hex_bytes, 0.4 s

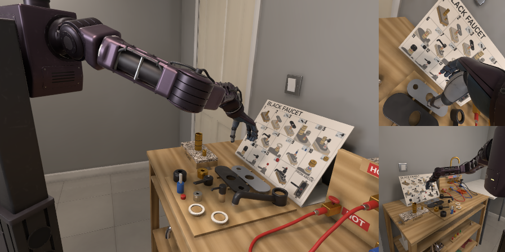R 206 311 811, -1 100 -1, 91 1 42, 63, tips 13 1 105, 18 78 106, 3 77 105, -10 77 102, -23 79 90. Base. Camera 474, 1 31 95, 100 -3 0

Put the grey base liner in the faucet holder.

5E38C9BA18427FB83B4667FF7D18027FF8198018017F6800800800800800800800800800800
